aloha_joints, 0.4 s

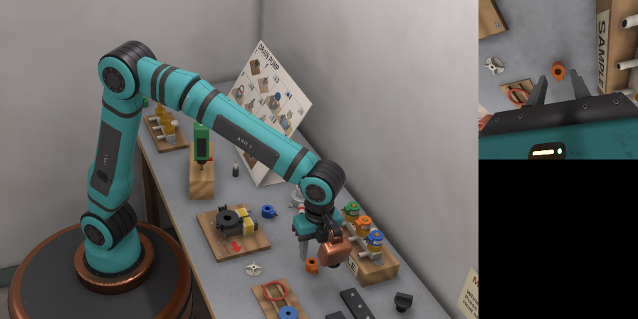R joints 77 9 99 0 71 41, 209 -663 58, 0 0 -100, 88 -48 0, 45. Camera -685 -1194 1112, 60 53 -60, 67 -74 2
[1.350, 0.166, 1.735, -0.002, 1.237, 0.723, 0.41]

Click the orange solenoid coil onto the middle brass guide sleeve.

[1.351, 0.182, 1.777, -0.003, 1.180, 0.766, 0.41]
